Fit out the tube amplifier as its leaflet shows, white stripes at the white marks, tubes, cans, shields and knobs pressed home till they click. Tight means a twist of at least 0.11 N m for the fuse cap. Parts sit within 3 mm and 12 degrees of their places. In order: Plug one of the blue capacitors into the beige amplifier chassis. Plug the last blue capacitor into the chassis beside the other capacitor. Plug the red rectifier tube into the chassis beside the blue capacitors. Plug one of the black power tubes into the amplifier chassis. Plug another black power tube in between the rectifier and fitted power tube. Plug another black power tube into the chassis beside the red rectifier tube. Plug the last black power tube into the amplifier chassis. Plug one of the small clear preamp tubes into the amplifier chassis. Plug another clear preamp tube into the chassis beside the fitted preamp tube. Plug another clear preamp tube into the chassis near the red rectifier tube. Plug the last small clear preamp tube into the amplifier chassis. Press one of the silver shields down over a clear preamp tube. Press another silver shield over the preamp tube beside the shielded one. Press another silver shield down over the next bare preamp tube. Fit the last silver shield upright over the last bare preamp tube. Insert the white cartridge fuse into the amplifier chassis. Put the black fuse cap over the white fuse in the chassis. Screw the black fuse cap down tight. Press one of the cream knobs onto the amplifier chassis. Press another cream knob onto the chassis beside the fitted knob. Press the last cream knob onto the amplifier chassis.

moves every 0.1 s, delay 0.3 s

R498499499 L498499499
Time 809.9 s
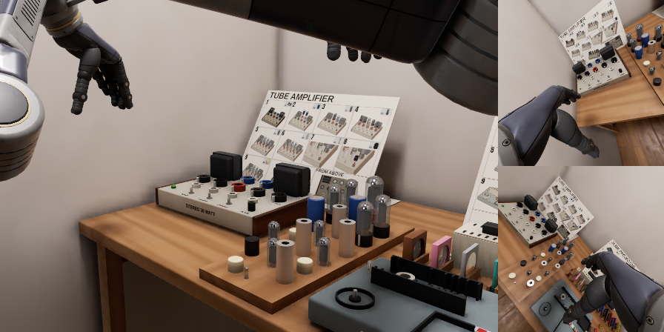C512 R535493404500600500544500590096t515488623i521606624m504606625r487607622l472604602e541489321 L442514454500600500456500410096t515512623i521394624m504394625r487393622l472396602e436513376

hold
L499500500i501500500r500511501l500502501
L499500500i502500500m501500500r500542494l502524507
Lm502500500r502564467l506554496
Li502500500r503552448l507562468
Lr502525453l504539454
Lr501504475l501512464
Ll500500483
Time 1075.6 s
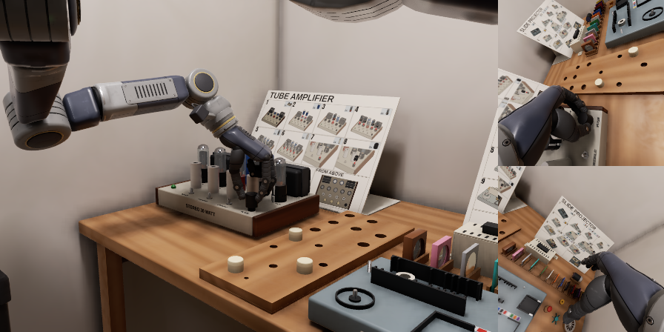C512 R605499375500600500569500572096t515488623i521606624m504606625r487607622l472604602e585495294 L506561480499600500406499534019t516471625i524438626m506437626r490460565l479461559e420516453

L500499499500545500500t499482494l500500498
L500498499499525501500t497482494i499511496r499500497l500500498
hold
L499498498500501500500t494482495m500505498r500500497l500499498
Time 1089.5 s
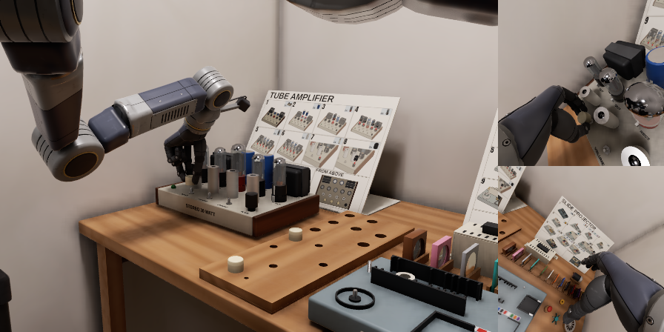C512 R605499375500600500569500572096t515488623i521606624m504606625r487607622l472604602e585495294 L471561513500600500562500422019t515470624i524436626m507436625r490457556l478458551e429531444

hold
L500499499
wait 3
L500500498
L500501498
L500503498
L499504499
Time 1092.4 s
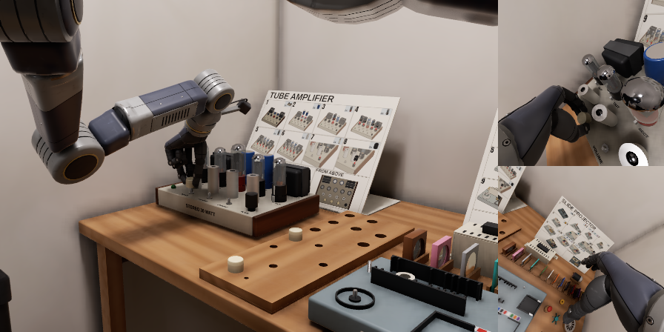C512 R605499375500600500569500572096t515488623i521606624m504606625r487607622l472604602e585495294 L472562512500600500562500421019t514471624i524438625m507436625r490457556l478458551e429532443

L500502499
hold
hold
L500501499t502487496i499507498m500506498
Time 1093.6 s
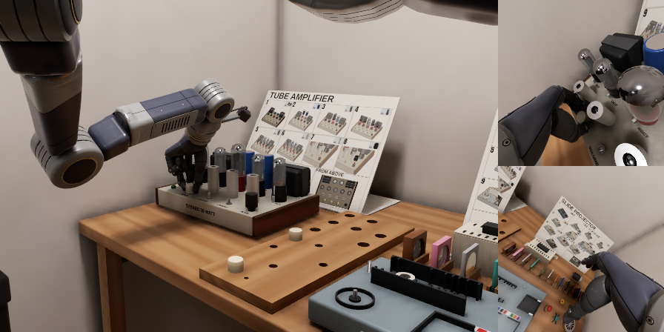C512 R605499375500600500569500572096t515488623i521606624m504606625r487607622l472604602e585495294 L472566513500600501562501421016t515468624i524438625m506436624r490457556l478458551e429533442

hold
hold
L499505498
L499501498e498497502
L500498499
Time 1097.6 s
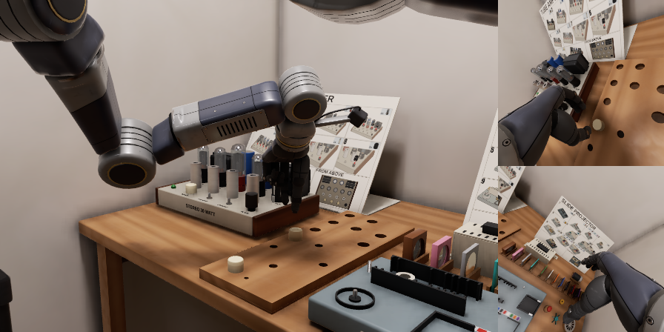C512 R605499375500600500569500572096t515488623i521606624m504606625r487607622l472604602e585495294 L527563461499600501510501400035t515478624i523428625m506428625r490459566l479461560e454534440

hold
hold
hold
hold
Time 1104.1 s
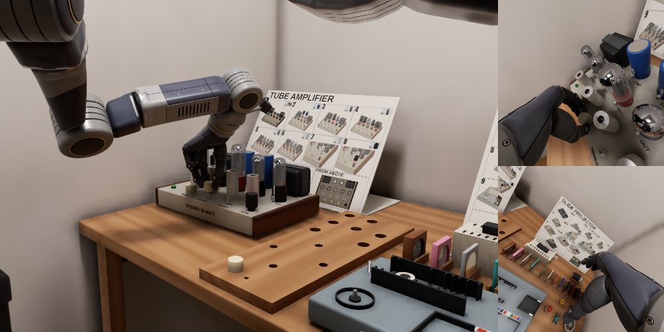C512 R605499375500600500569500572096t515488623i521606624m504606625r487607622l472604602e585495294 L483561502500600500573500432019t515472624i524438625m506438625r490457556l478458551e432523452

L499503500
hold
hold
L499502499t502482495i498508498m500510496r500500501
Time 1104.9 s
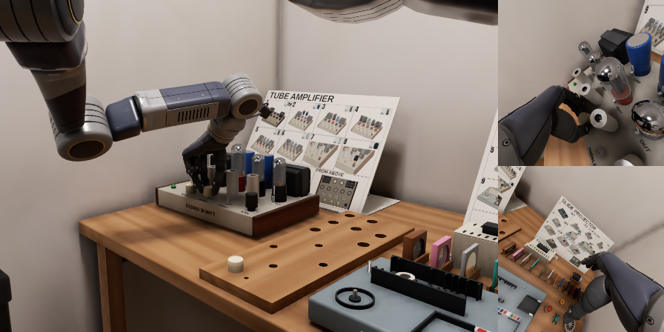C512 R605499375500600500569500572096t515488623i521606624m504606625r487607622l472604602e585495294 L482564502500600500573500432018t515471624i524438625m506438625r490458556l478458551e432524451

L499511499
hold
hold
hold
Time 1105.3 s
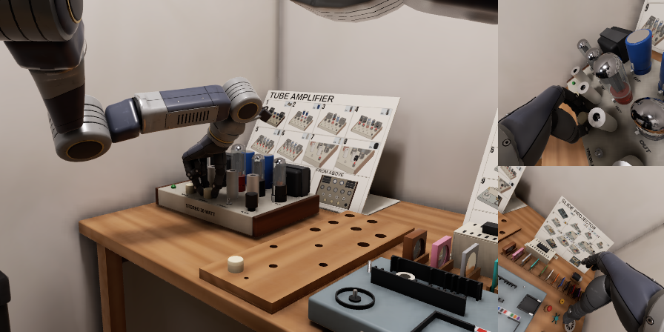C512 R605499375500600500569500572096t515488623i521606624m504606625r487607622l472604602e585495294 L482566502500600501573501432017t515471624i524439625m507439624r490457556l478458551e432524451

L500504499
L500501499
L500498499
L500496499
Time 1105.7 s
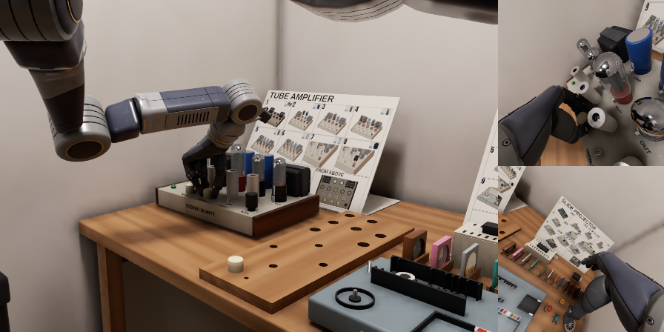C512 R605499375500600500569500573096t515488623i521606624m504606625r487607622l472604602e585495294 L482566502500600500573501432017t514471624i524439625m507439624r490457556l478458551e432524451

hold
hold
Lt503481494i498508497m499510496
L500498499t501494499i499503499m500503499
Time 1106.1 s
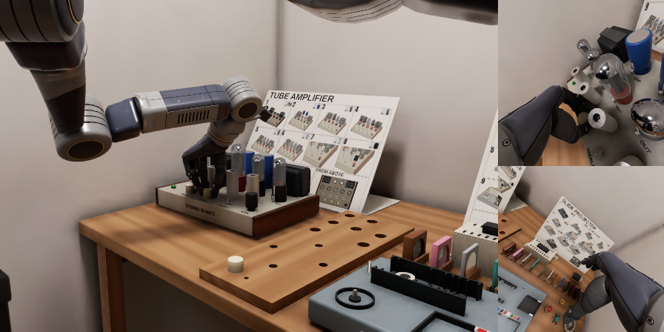C512 R605499375500600500569500573096t515488623i521606624m504606625r487607622l472604602e585495294 L482565502500600500573500432018t514471624i524438625m507439625r490457556l478458551e432524451

Lt500501500i500499500m500499500
Lt500502500i500498500m500498500
Lt500503500i500497500m500497500
Lt500504500i500496500m500497500
Lt500504500i500494500m500493499r500502503l500502504
Lt501502500m500495500r500501503l500501503
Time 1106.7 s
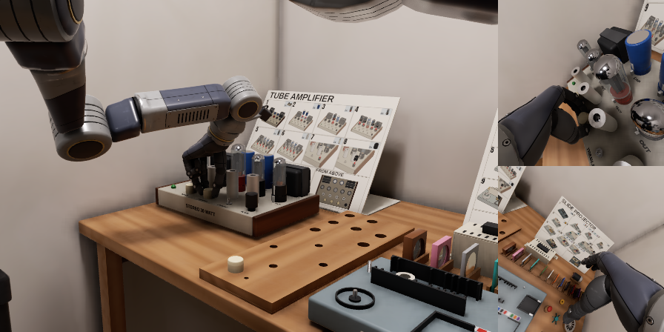C512 R605499375500600500569500572096t515488623i521606624m504606625r487607622l472604602e585495293 L483565502500600500573500432023t514473624i524435625m507435626r490457556l478458551e432524451

Lm499497500r500502507l501502506
Lr500500504l500501503
L499498499r500500504l500500503
L499492499r500500502l500500502
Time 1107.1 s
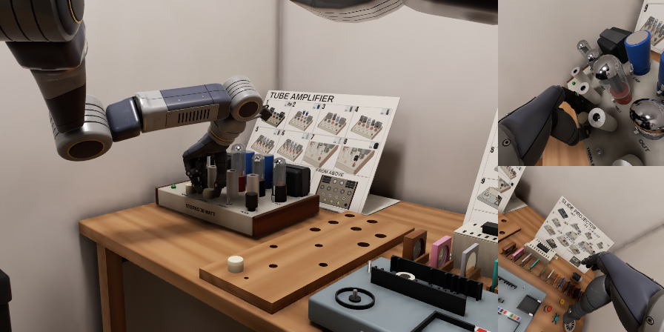C512 R605499375500600500569500572096t515488623i521606624m504606625r487607622l472604602e585495293 L483565502500600500573500432032t515477624i524430625m507430625r490458560l478459554e432524451

L499486499t500502500i500499500m500498500
L501484494500502500500r500500502
L503486485500504500500r500501501l500500501
L505491474500508500500r500501501e494502497
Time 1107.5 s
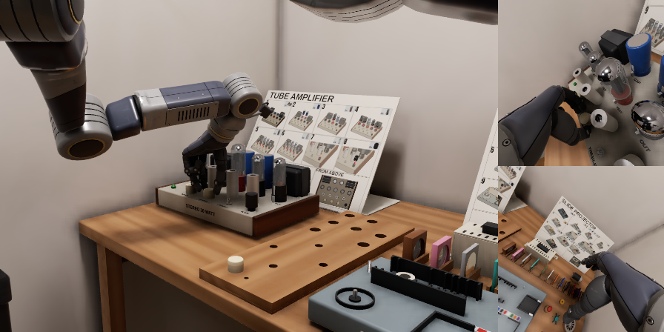C512 R605499375500600500569500572096t515488623i521606624m504606625r487607622l472604602e585495293 L483562502500600500573500432033t515477624i524429625m506430625r490459564l478460558e432523452

L507495464500512500500r500501501e491506494
L508498459500515500500l501501501e491509492
L509500458500517500500e492509491
L509500460500517500500e493507491
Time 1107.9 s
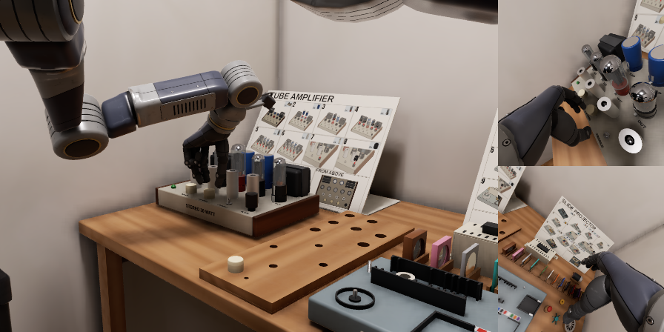C512 R605499375500600500569500573096t515488623i521606624m504606625r487607622l472604602e585495293 L485557492500600500564500424035t515478624i524429625m506428625r490460565l478460559e429524450

L508500462499517500500e494506493
L507500463499517500500e494504494
L507500464500518500500e496503495
L507499464500518500500e497502497
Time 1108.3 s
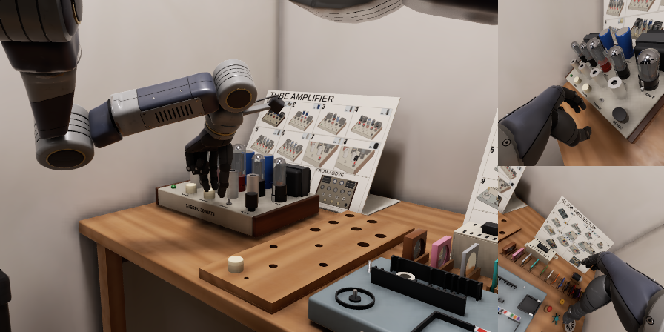C512 R605499375500600500569500572096t515488623i521606624m504606625r487607622l472604602e585495294 L489557474500600501542501409035t515479624i524429625m506428625r490460566l479461560e425528446

L507500464499517500500e499502498
L508500464499517500500e501501499
L508500463500517500500e503500500
L508500461500517500500e506500501
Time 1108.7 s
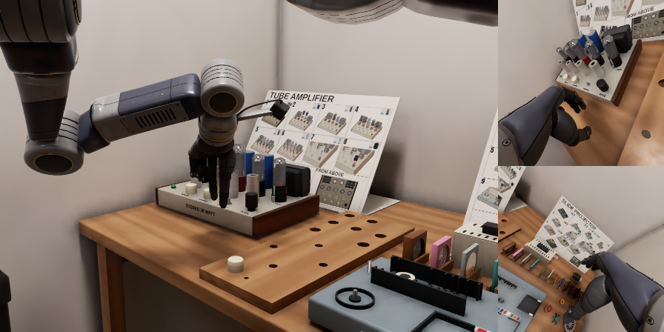C512 R605499375500600500569500572096t515488623i521606624m504606625r487607622l472604602e585495294 L492557458500600501516501401035t515479624i524429625m506428625r490460566l479461560e423529445

L509500459499517500500e510502502
L509504458499517500500e514504501
L508509460500515500500e514504500
L506515471500510500500
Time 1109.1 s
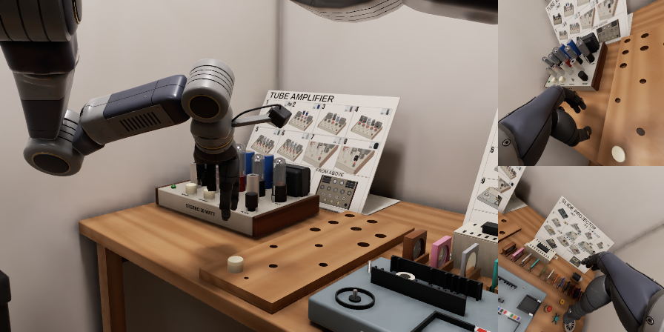C512 R605499375500600500569500572096t515488623i521606624m504606625r487607622l472604602e585495294 L497557440500600501490501401035t515479624i524429625m506428625r490460566l479461560e426529445

L503520484499506500500
L500520493
L499516498
L499508500
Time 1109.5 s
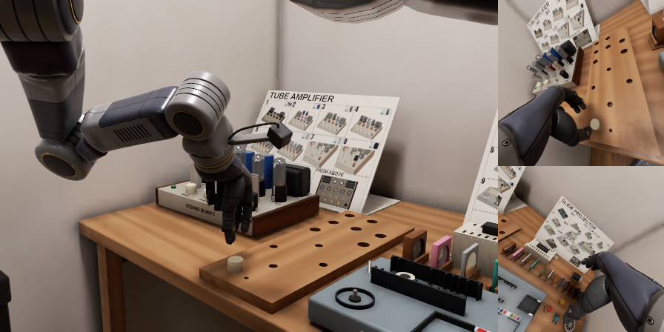C512 R605499375500600500569500572096t515488623i521606624m504606625r487607622l472604602e585495294 L500564427500600501473500404035t515479624i524429625m506428625r490460566l479461560e430531445

L499502500
hold
hold
L498505500
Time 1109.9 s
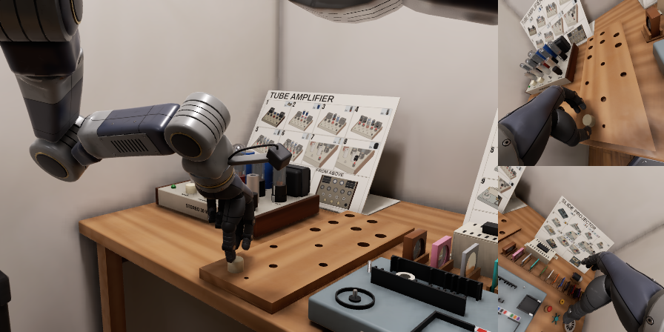C512 R605499375500600500569500572096t515488623i521606624m504606625r487607622l472604602e585495294 L500568427500600500473500404035t515479624i524429625m506428625r490460566l479461560e429531444

L498510500
L499511500
L499509500
hold
L499501499
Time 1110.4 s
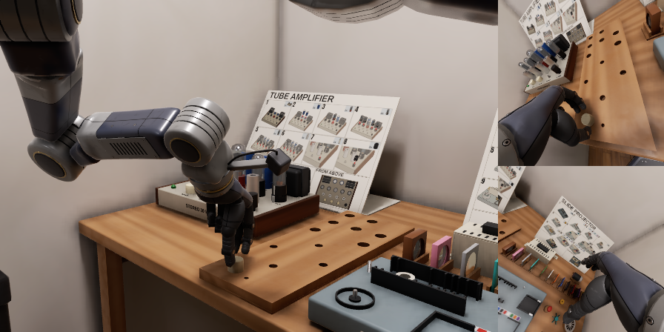C512 R605499375500600500569500572096t515488623i521606624m504606625r487607622l472604602e585495294 L499571427500600500473500404035t515479624i524429625m506428625r490460566l479461560e428531444

hold
Lt500496500i500505500m500505500
hold
Lt500496500i500505500m500505500
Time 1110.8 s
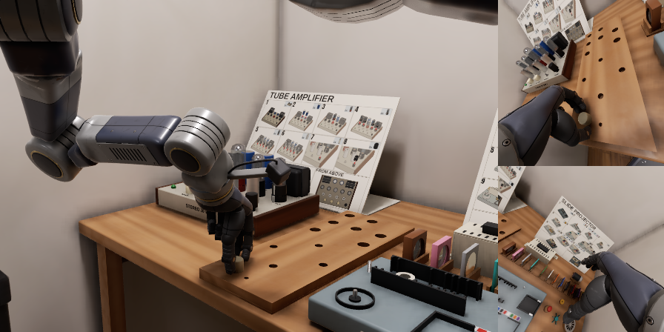C512 R605499375500600500569500572096t515488623i521606624m504606625r487607622l472604602e585495294 L499573427500600500473500404035t515479624i524429625m506428625r490460566l479461560e427531444

Lt500497500i500506500m500505500
Lt500497500i500505500m500505500
Lt500497500i500506500m500505500
Lt500496500i500506500m500505500
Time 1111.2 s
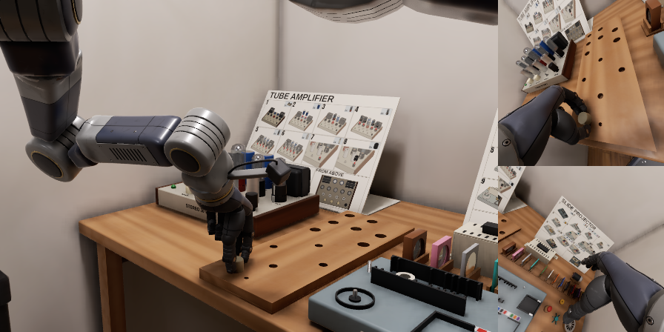C512 R605499375500600500569500572096t515488623i521606624m504606625r487607622l472604602e585495294 L499573427500600500473500404025t515474624i524435626m506434625r490460566l479461560e427531444

Lt500499500i499502500m500501500
Lt501495499i499502499m500502499r500500499l500500499
Lt501490498i499504498m500503498r500500497l500500498
Lt501488497i499505498m500505498l501500497
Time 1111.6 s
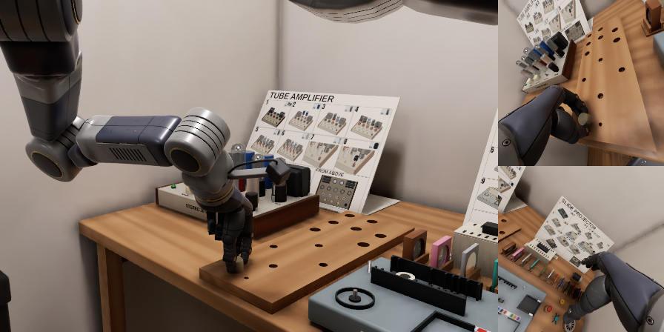C512 R605499375500600500569500572096t515488623i521606624m504606625r487607622l472604602e585495294 L499573427500600500473500404021t515474625i524439626m506438626r490460566l479461560e427531444

Li499506498r500500497
L499499500t501488497i499507498m500506498r500500497l501500497
hold
L499494500r500500497l500500498
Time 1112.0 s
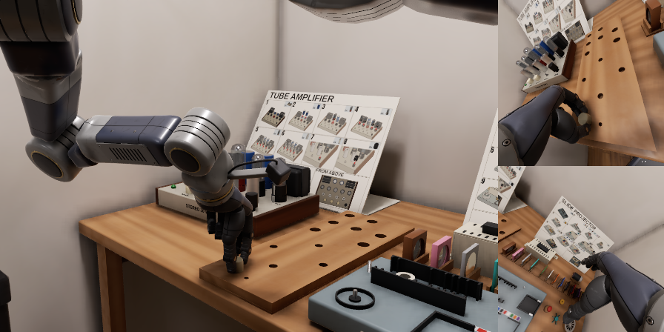C512 R605499375500600500569500572096t515488623i521606624m504606625r487607622l472604602e585495294 L499573427500600500473500404019t515472624i524439626m506438625r491460563l479461557e427531444

L499488501t501488497r499500497l500500498
L498480506500497500500
L497472516500492500500r500499497l500499498e505500501
L497473525500487500500
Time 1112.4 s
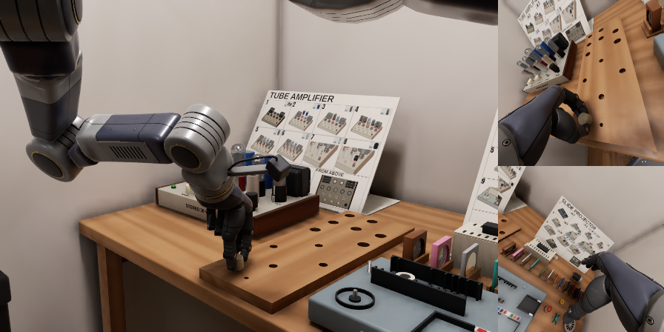C512 R605499375500600500569500572096t515488623i521606624m504606625r487607622l472604602e585495294 L499570427500600500473500404019t515472624i524439626m506438625r491460560l479461554e428531444

L497481533501484500500e504497504
L496489537501482500500r499499499l500499499e504484516
L495493537500481500500e504475524
L496496535500481500500e503476522
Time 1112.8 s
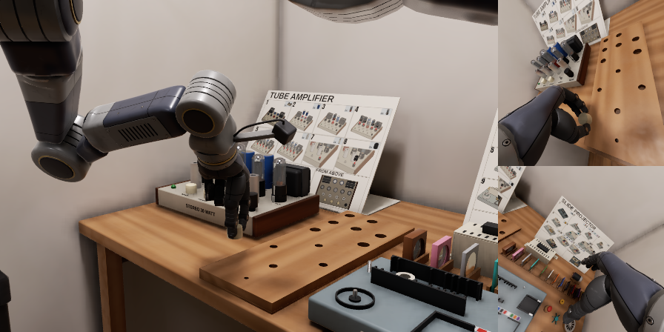C512 R605499375500600500569500572096t515488623i521606624m504606625r487607622l472604602e585495294 L499560438500600500491500400019t515472624i524439626m506438625r491459557l479460552e429530445

L496498534500482500500r500498499l500499499e503481515
L496499533501482500500e503485511
L496500532501482499500e504487509
L496500533500482500500e505489508
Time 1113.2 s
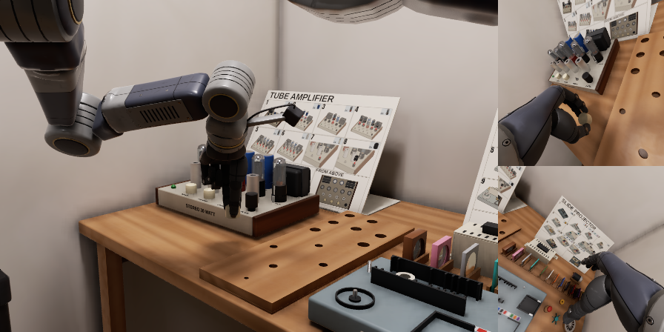C512 R605499375500600500569500572096t515488623i521606624m504606625r487607622l472604602e585495294 L497558454499600500519500402019t515472624i524439626m506438625r490459557l478459551e431520453

L496499534500481500500e506491506
L496499535500481500500e507488508
L496500536500482500500e508481512
L496500537501483500500e508476513
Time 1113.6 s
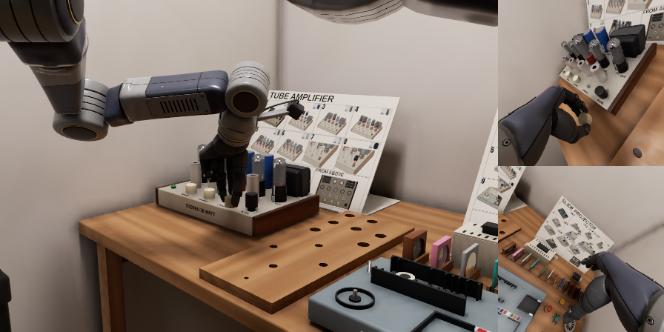C512 R605499375500600500569500572096t515488623i521606624m504606625r487607622l472604602e585495294 L496558469500600500547500412019t515472624i524439626m506438625r490457556l478458551e433516457

L496500537501485500500e508481509
L496503531500488500500e508492504
L497506520500493499500e506499501
L498505510501496500500
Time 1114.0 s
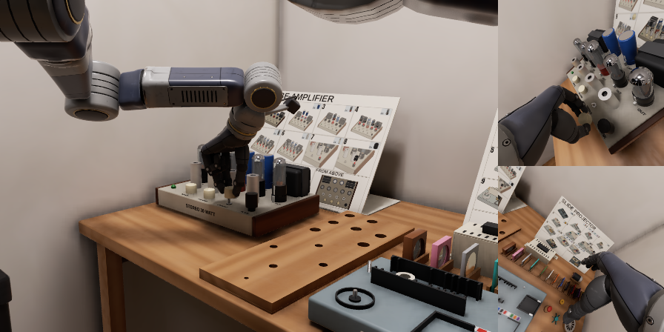C512 R605499375500600500569500572096t515488623i521606624m504606625r487607622l472604602e585495294 L495558486499600500568500427019t515472624i524439626m506438625r490457556l478458551e436507461

L498502504
L499500500
hold
hold
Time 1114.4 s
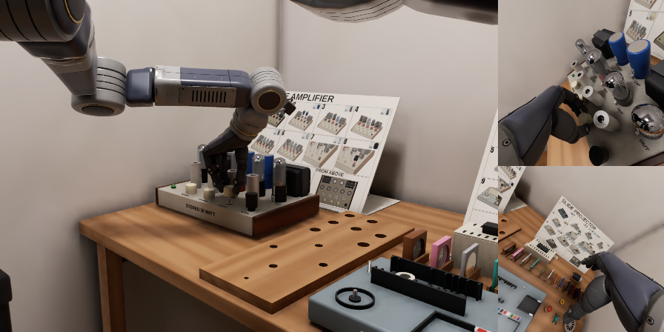C512 R605499375500600500569500572096t515488623i521606624m504606625r487607622l472604602e585495293 L494560492499600500574501432019t515472624i524439626m506438625r490457556l478458551e438507462

L499501500
L498502500
L498502500
L498503499
L499505499
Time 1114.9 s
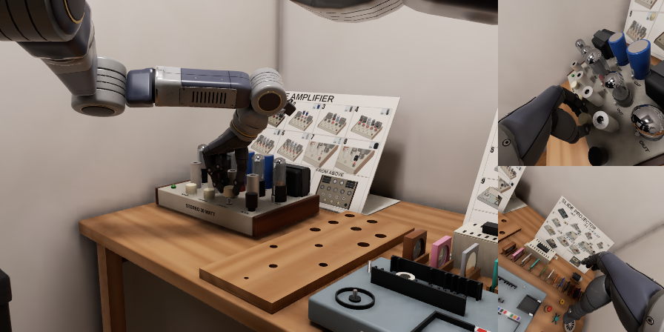C512 R605499375500600500569500572096t515488623i521606624m504606625r487607622l472604602e585495293 L494561492499600500574501432019t515472624i524439626m506438625r490457556l478458551e438507461

L499506499
hold
hold
hold
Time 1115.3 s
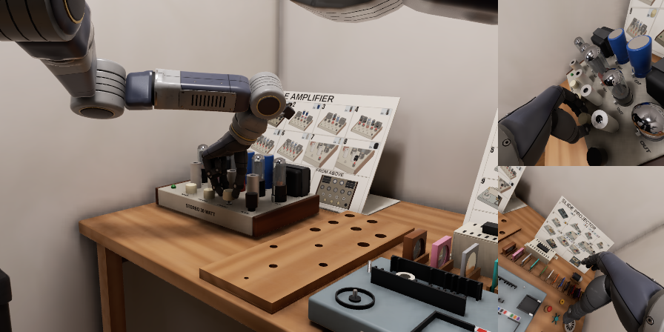C512 R605499375500600500569500572096t515488623i521606624m504606625r487607622l472604602e585495293 L494563492499600500574501432019t515472624i524439626m506438625r490457556l478458551e437508461

L500502500t503481495i498510497m499508497
L500504500t503476492i497512496m499511495
L499506499t503475491
L499507499t503475491i497514495m500512495
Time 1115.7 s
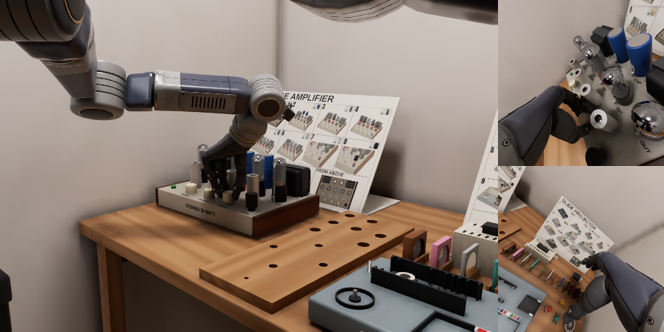C512 R605499375500600500569500572096t515488623i521606624m504606625r487607622l472604602e585495293 L494564492499600500574501432018t515472624i524439626m506439625r490457556l478458551e438508461

L499509499
L499511499
L499511499
hold
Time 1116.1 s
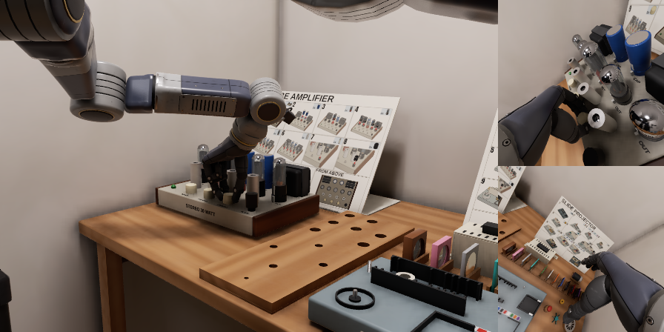C512 R605499375500600500569500572096t515488623i521606624m504606625r487607622l472604602e585495293 L494565492499600501574501432017t516471624i524439626m506439625r490457556l478458551e438509460

hold
L499504499
L499501499
L499498499
L499496499
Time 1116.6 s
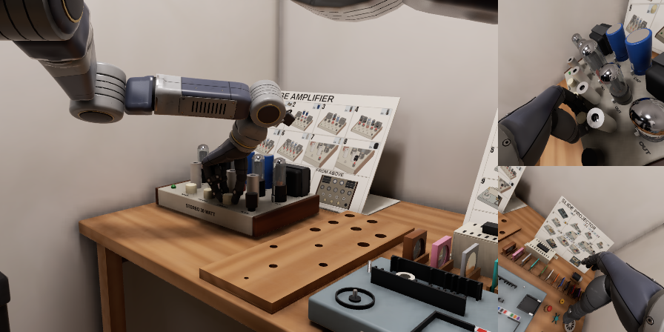C512 R605499375500600500569500573096t515488623i521606624m504606625r487607622l472604602e585495294 L494566492499600501574501432017t515471624i524439625m506439625r490457556l478458551e438510460

hold
hold
hold
hold
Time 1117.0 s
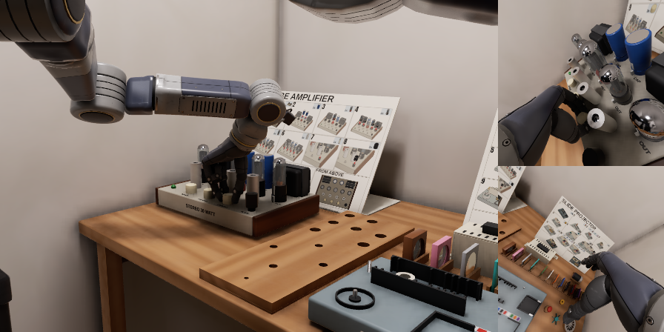C512 R605499375500600500569500573096t515488623i521606624m504606625r487607622l472604602e585495294 L494565492499600500574501432017t516471624i524439626m506439625r490457556l478458551e438510460

L499497499
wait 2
Lt501481495i498511497m500510496
Lt500494499i499504499m500503499
Lt500501500i500499500m500499500
L500497499t500502500i500498500m500498500
Lt500503499i500497499m500497499
Lt500504499i500496499m500496499
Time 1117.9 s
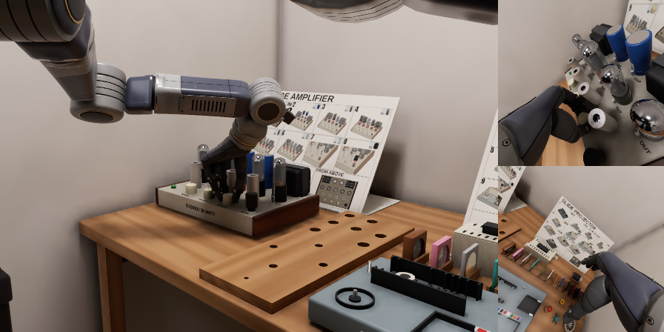C512 R605499375500600500569500572096t515488623i521606624m504606625r487607622l472604602e585495293 L494565492499600500574501432019t516473625i524438626m506438626r490457556l478458551e437509460

Lt500504500i500493500m500493500r500500503l500502504
Lt500502500m500494500r500501504l500501503
Lr500502507l501502506
Lr500501504
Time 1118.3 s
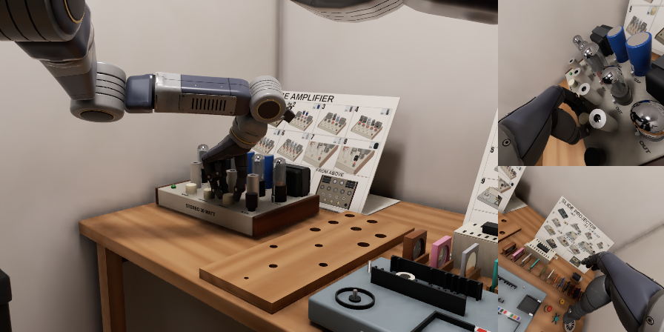C512 R605499375500600500569500572096t515488623i521606624m504606625r487607622l472604602e585495293 L494564492499600500574501432027t516476624i524434625m506434625r490457556l478458551e438509460

L499499499r500499503l500500503
L499492499r500500502l500500502e500494503
L499484500t499499500r500500502l500500502e499489505
L499473500e499483507
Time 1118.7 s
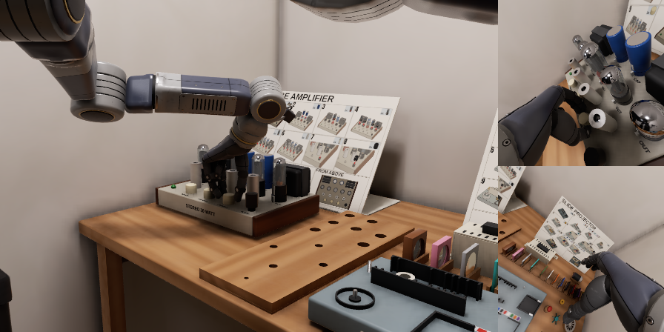C512 R605499375500600500569500572096t515488623i521606624m504606625r487607622l472604602e585495293 L494564492499600500574501432033t516477624i524430626m506429625r490459562l479461557e438509460

L500464497t500504500i500495499m500496500r500501501e500473510
L502458490t500513500i500487499m500487500r500501501e502462512
L505457482t500514501i500487500m500487500e505457511
L509462471t500510500r500501501e510454509
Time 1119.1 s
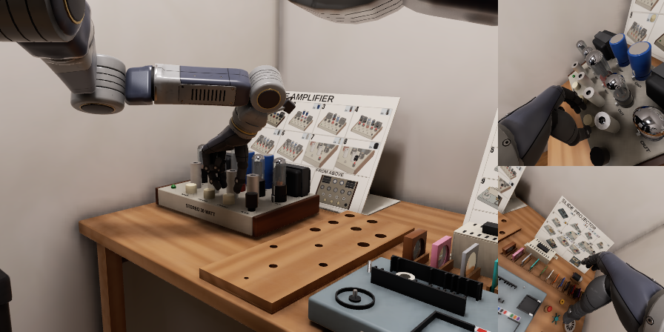C512 R605499375500600500569500572096t515488623i521606624m504606625r487607622l472604602e585495294 L494555492500600500574501432032t515477624i524430626m506429625r490459564l478461559e437501464

L512471463r500500501e516454506
L512482462499500500500e519464503
Re500500500 L511491465e520475500
L508496473e516482499
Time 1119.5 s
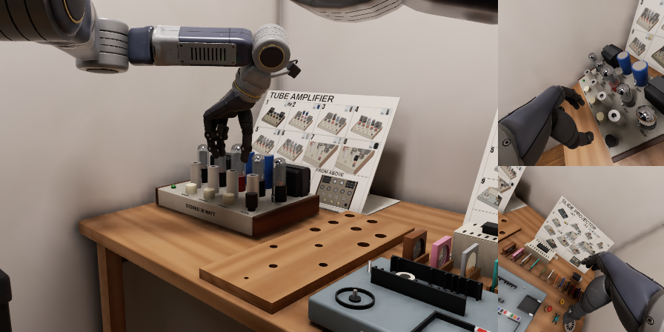C512 R605499375500600500569500572096t515488623i521606624m504606625r487607622l472604602e585495294 L497538482500600501574501432059t515490624i524416626m506416625r490460566l478461559e442481468

L505499482e513485498
L502500491e506490499
hold
hold
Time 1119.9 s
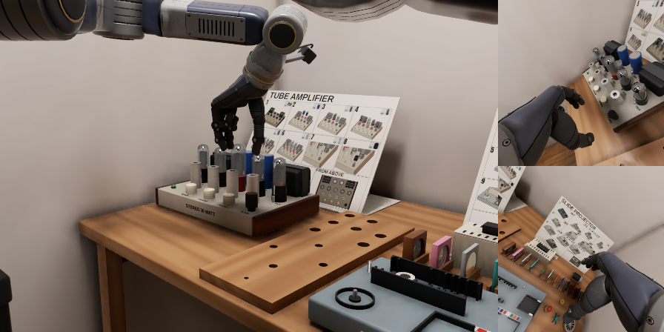C512 R605499375500600500569500572096t515488623i521606624m504606625r487607622l472604602e585495294 L501534469500600500574501432060t515491624i524416626m506416625r490460566l478461559e448472467

hold
hold
hold
hold
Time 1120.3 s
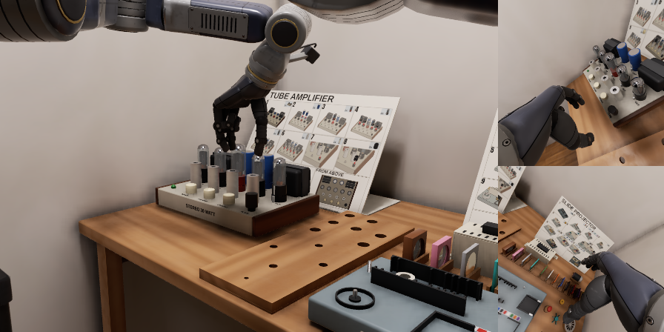C512 R605499375500600500569500572096t515488623i521606624m504606625r487607622l472604602e585495294 L502535467499600500574500432060t515491624i524416626m506416625r490460566l478461559e449471467

hold
hold
hold
hold
